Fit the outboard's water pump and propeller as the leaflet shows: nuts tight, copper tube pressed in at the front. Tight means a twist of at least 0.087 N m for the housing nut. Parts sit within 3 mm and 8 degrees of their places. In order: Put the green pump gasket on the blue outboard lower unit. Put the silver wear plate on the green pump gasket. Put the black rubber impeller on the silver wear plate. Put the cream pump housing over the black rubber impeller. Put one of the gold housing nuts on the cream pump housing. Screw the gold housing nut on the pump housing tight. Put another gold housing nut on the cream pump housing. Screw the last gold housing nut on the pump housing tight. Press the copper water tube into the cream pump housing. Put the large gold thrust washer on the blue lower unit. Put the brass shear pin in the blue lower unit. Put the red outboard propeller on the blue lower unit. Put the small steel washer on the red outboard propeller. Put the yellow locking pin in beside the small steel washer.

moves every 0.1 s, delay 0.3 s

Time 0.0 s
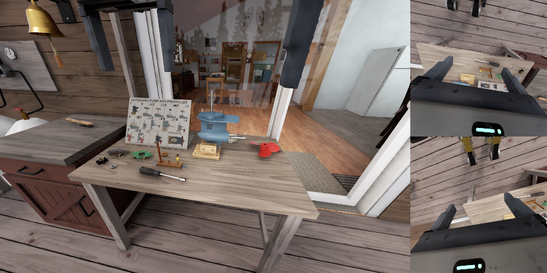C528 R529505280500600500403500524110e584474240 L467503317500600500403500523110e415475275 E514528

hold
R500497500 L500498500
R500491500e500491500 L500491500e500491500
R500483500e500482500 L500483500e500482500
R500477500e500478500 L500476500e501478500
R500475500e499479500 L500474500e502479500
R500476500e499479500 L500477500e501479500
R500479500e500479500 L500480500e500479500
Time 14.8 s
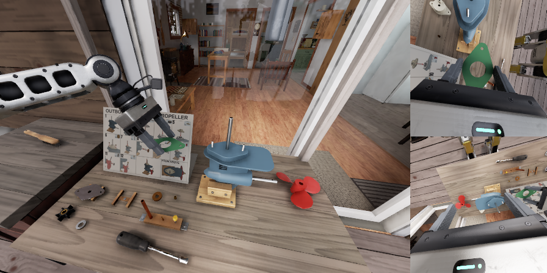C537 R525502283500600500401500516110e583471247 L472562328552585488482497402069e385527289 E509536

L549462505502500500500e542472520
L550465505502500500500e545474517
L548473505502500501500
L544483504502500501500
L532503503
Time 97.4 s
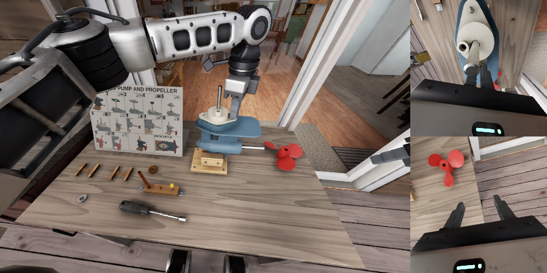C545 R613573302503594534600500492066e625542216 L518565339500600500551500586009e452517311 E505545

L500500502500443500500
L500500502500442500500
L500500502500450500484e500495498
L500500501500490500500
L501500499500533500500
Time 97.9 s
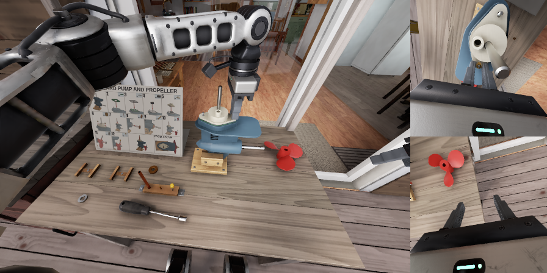C545 R613574303503594534600500492066e625542216 L518565339500600500487500599016e452516311 E505545

L500499499500554500500
L500499498500558500500e499502501
L499499498500558500500
L499499498500549500510
L500499499500509500507
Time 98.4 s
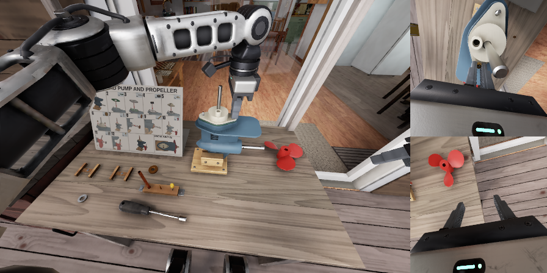C545 R613573302503594534600500492066e625542216 L518565339500600500513500599009e452516311 E505545

L500500501500467500500e501496499
L501501502500447500500
L500500502500443500500
L500500502500442500500e502496499
L500500502500450500484
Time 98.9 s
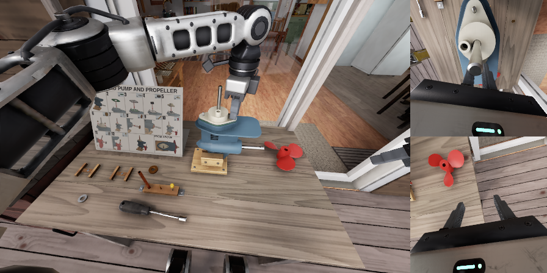C545 R613574302503594534600500492066e625542216 L518565339500600500529500596016e452516311 E505545

L500500500500490500500
L500500499500533500500e499500500
L500500499500554500500
L500500498500558500500
L499500498500558500500e498503501
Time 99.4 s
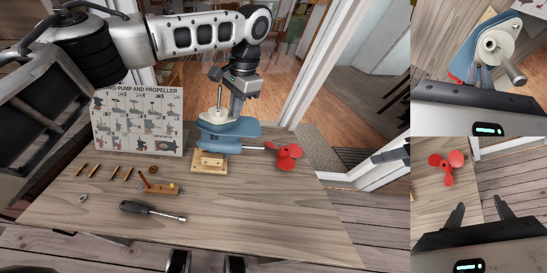C545 R613573302503594534600500492066e625542216 L518565339500600500463500593010e452515311 E505545

L499500498500549500510
L499500500500509500507
L500500501500467500500
L501500502500447500500e502496499
L501500502500443500500
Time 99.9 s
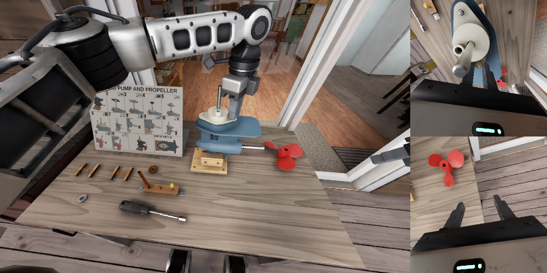C545 R613573302503594534600500492066e625542216 L518565338500600500559500580019e452517311 E505545

L500500502500442500500e500493498
L500500502500450500484
L500500500500490500500
L500499499500533500500
L500499499500554500500
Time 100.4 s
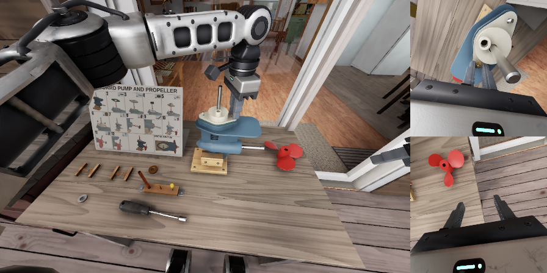C545 R613573302503594534600500492066e625542216 L518565339500600500467500594010e452515311 E505545

L500499498500558500500e498501500
L499499498500557500500
L499499498500549500510
L499499499500510500507
L500500501500467500500e500497499
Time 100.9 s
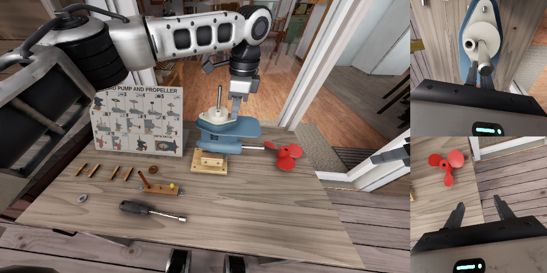C545 R613573302503594534600500492066e625542216 L518565339500600500533500594009e452516311 E505545

L501501502500446500500
L501500502500443500500
L500500502500443500500e502495499
L500500502500446500500
L500500501500466500500
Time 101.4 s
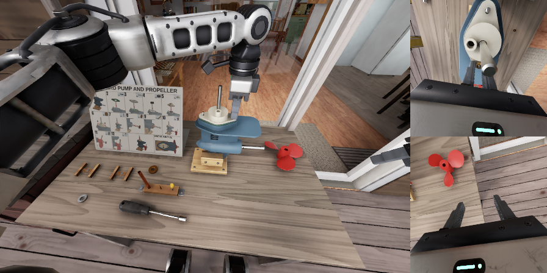C545 R613573302503594534600500492066e625542216 L518565339500600500508500600016e452516311 E505545

hold
L499500500500498500500
hold
L500500500
L501500500500505500484
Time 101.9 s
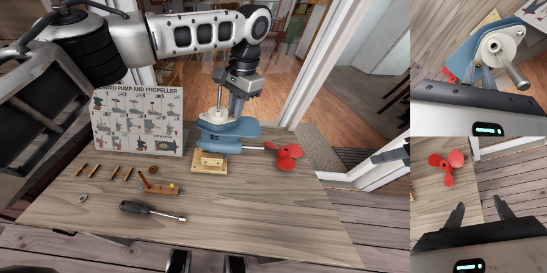C545 R613573302503594534600500492066e625542216 L518565340500600500448500586016e453515311 E505545

L501500499500525500500
L501500498500545500500e499502500
L500500498500555500500
L500500498500557500500
L499500498500558500500e498503501
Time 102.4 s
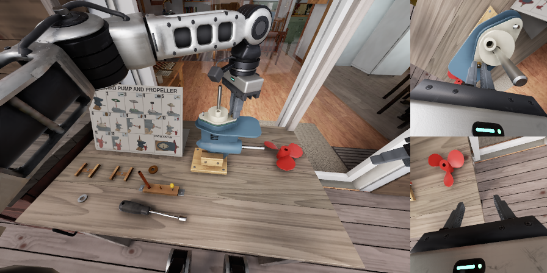C545 R613573302503594534600500492066e625542216 L518565339500600500471500596009e452515311 E505545

L499500498500550500510
L500500499500510500507
L501500501500467500500e501497499
L501500502500446500500
L500500502500442500500
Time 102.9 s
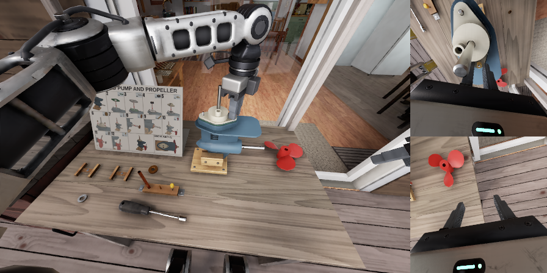C545 R613573302503594534600500492066e625542216 L518565338500600500560500580019e452517311 E505545

L500500502500442500500e502495499
L500500502500450500484
L500500500500490500500
L500500499500533500500e500503501
L500500498500554500500
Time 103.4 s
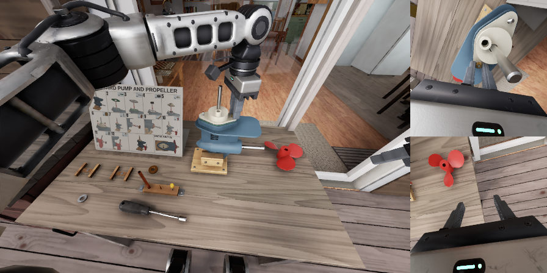C545 R613573302503594534600500492066e625542216 L519565339500600500467500594010e452515311 E505545

L500500498500558500500e497502500
L499500498500558500500
L499500498500550500510
L499500500500510500507
L500500501500467500500e501496499
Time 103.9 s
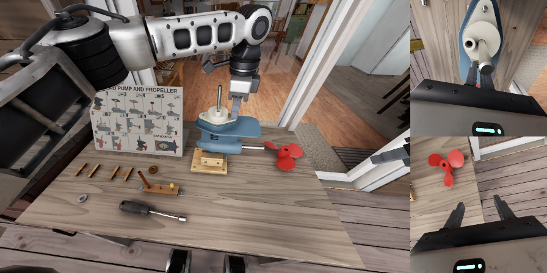C545 R613573302503594534600500492066e625542216 L519565339500600500523500597009e452516311 E505545

L501500502500446500500
L501500502500442500500
L500500502500442500500e501495499
L500500502500450500484
L500500500500490500500
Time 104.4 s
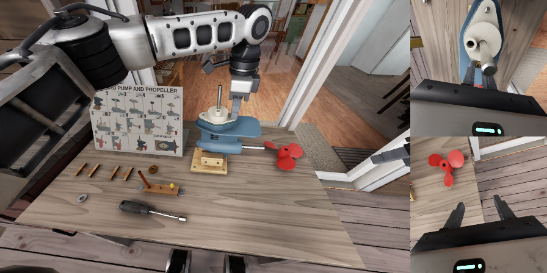C545 R613573302503594534600500492066e625542216 L518565339500600500508500600016e452516311 E505545

L500500499500533499500
L500500498500554500500e497502500
L500500498500558500500
L499500498500558500500
L499500498500550500510
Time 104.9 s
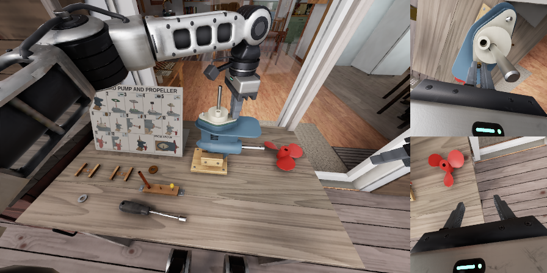C545 R613574302503594534600500492066e625542216 L518565339501600500491500600009e452516311 E505545

L500500499500510500507e500498500
L500500501500467500500
L500500502500446500500
L501500502500442500500e503497499
L500500502500442500500
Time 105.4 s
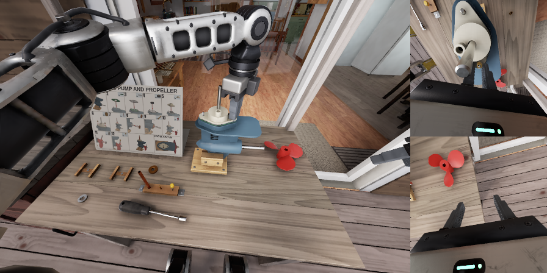C545 R613573303503594534600500492066e625542216 L518565339500600500549500587016e452517311 E505545

L500499502500450500484e500494498
L500500501500490500500
L500500499500533500500
L500500498500554500500
L500500498500558500500e500502501
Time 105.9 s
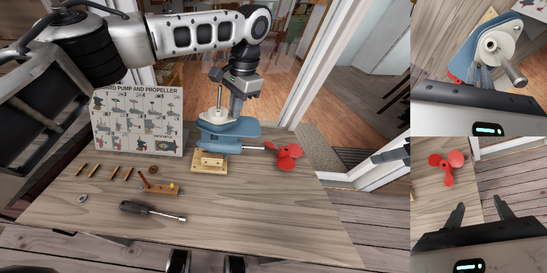C545 R613573302503594534600500492066e625542216 L518565339500600500458500591010e452515311 E505545

L500500498500558500500
L499500498500550500510
L500500499500510500507
L500500501500467500500e500496499
L501500502500446500500
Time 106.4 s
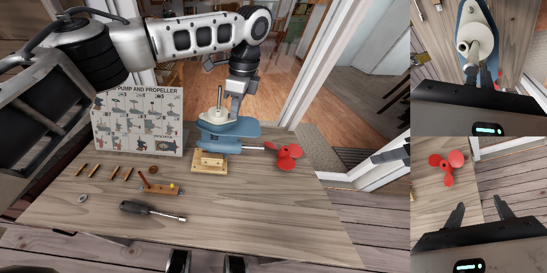C545 R613573302503594534600500492066e625542216 L518565339500600500552500586009e452517311 E505545

L500500502500442500500
L500500502500442500500e500494498
L500499502500446500500
L500499501500466500500
hold
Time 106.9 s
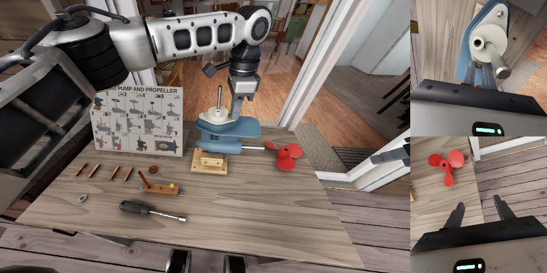C545 R613573302503594534600500492066e625542216 L518565339500600500487500599016e452516311 E505545

hold
hold
L500500499500524500484
L501501498500548500500
L500501498500557500500e499503501
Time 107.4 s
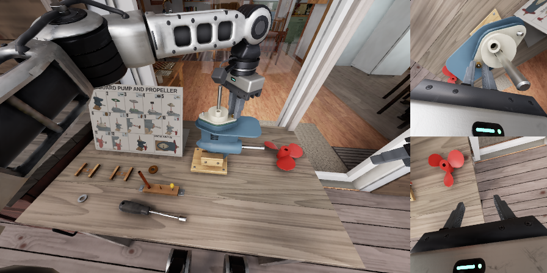C545 R613573302503594534600500492066e625542216 L518565340500600500448500586016e452514311 E505545

L500501498500557500500
L500501498500557500500
L499501498500550500510
L500501499500510500507e500499500
L501500501500467500500
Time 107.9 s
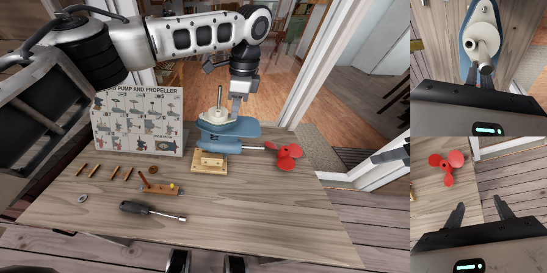C545 R613573303503594534600500492066e625542216 L518565339500600500533500594009e452516311 E505545

L501499502500446500500
L500500502499442500500e502496499
L499500502500442500500
L500499502500450500484
L500500500500490500500e499497499
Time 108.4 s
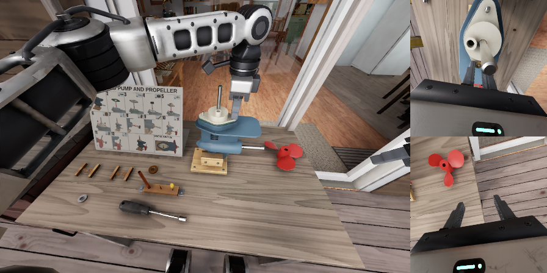C545 R613573302503594534600500492066e625542216 L518565339500600500508500600016e452517311 E505545

L500500499500533499500
L500500498500554500500
L500500498500558500500
L500500498500558500500e498502500
L499500498500550500510
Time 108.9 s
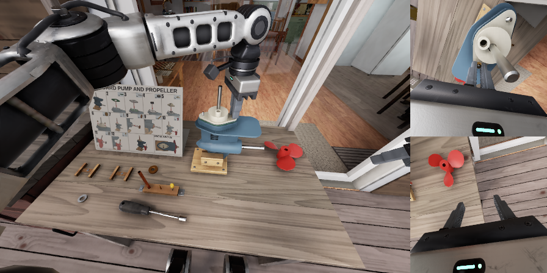C545 R613573302503594534600500492066e625542216 L518565339501600500490500600009e452515311 E505545

L500500499500510500507
L500500501500467500500
L501500502500446500500e502496499
L501500502500442500500
L500500502500442500500e499494498
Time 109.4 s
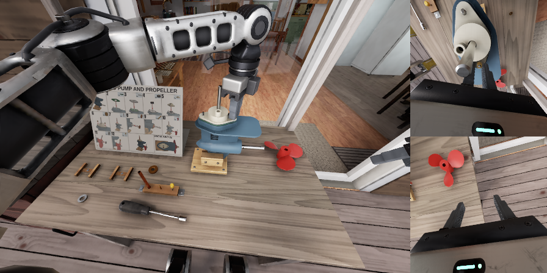C545 R613573302503594534600500492066e625542216 L518565339500600500548500587016e452517311 E505545

L499500502500450500484
L500500501500490500500
L500500499500533500500
L500500499500554500500e499503501
L500500498500558500500
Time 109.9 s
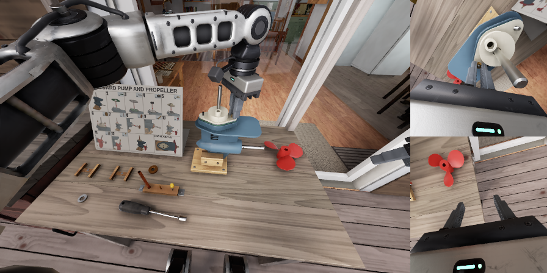C545 R613573302503594534600500492066e625542216 L518565339500600500458500591010e452515311 E505545

L500500498500558500500
L499500498500551500510e497502500
L500500499500511500506
L501500501500468500500
L501500502500447500500e501496499
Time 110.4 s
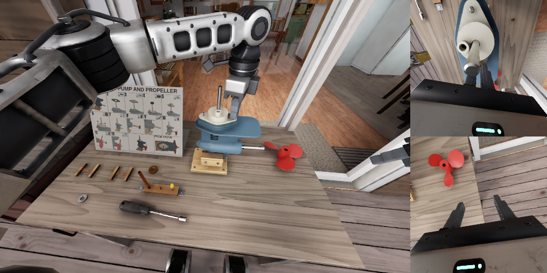C545 R613574302503594534600500492066e625542216 L518565339500600500551500586011e452517311 E505545

L500500502500442500500
L500500502500442500500
L500500502500450500484e501497499
L500500500500490500500
L500500499500533500500
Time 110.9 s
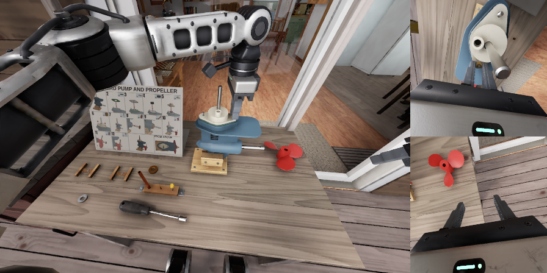C545 R613573303503594534600500492066e625542216 L518565339500600500486500599016e452516311 E505545

L500500498500554500500e497502500
L500500498500558500500
L499500498500558500500
L499500498500554500500e498502501
L499500498500535500500
